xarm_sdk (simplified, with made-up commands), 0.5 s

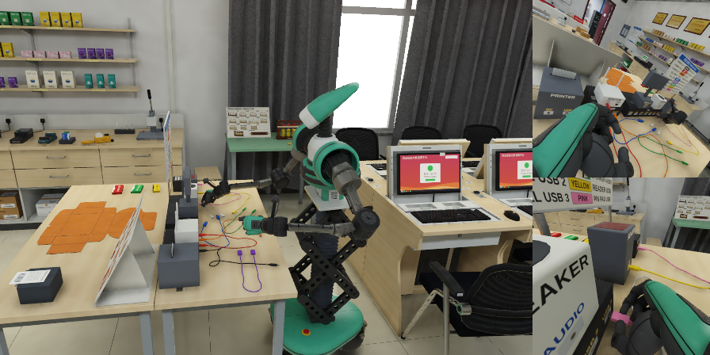R 610 -309 20, 57 -3 -82, 2 -100 5, 2, tips 18 35 106, 18 59 108, 7 44 68, -10 40 61, -21 41 55. L 399 287 216, -14 -90 -41, -99 15 1, 12, tips 17 -28 106, 18 -66 108, 7 -44 74, -10 -40 66, -21 -39 59. Base. Camera 593 1699 934, -16 -92 -35, -99 16 3
right.set_servo_cartesian([609.8, -309.3, 20.4, 176.2, -34.4, 3.2])
right.set_gripper_position(16)
right.move_thumb(17.7, 34.9, 106.3)
right.move_index(18.4, 59.2, 108.5)
right.move_middle(6.6, 44.1, 68.1)
right.move_ring(-9.7, 39.9, 60.8)
right.move_little(-20.9, 40.5, 54.6)
left.set_servo_cartesian([398.6, 286.7, 216.3, 177.9, -66.0, -96.6])
left.set_gripper_position(102)
left.move_thumb(17.1, -28.3, 106.2)
left.move_index(17.8, -66.1, 108.3)
left.move_middle(6.6, -43.7, 73.7)
left.move_ring(-9.7, -40.2, 65.7)
left.move_little(-21.4, -39.3, 59.2)
base.move(0.0, 0.0, 0.0)

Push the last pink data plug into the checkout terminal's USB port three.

right.set_servo_cartesian([607.2, -309.2, 23.4, 176.3, -26.9, 1.0])
right.set_gripper_position(0)
right.move_thumb(21.8, 60.8, 86.9)
right.move_index(24.4, 32.6, 87.7)
right.move_middle(6.6, 44.1, 64.7)
right.move_ring(-9.7, 41.2, 56.7)
right.move_little(-21.2, 41.0, 51.4)
left.set_servo_cartesian([398.9, 286.5, 216.2, 177.9, -66.0, -96.6])
left.set_gripper_position(101)
left.move_thumb(17.2, -28.4, 105.9)
left.move_index(17.0, -66.8, 108.2)
left.move_middle(6.6, -43.2, 73.5)
left.move_ring(-9.7, -40.3, 65.7)
left.move_little(-20.6, -39.4, 59.4)
base.move(0.1, 0.0, 0.0)
